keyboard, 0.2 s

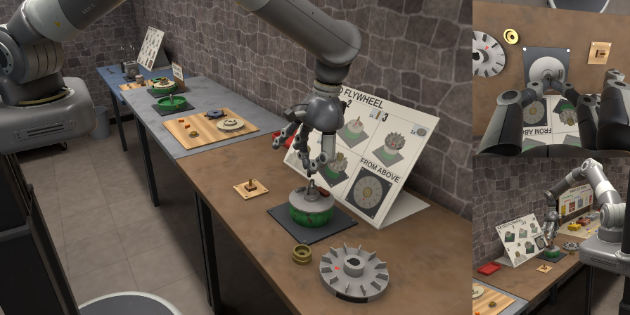R 153 434 773, -15 99 3, -44 -10 89, 1, tips 0 -15 175, 30 107 171, 0 9 178, -30 96 176. Base. Camera 606, -3 47 88, 100 6 0

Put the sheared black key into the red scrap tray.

> x1 ring 0 -1 0
